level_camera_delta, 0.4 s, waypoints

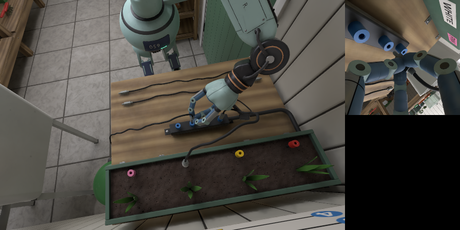R 33 482 198, -63 72 -28, -66 -69 -28, 1, tips 0 -5 141, 11 2 144, -10 2 144. Base. Camera 1353, -7 92 40, 100 8 0

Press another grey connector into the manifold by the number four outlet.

R500503501498500494499t500505497i483494490m517494489 B500500500
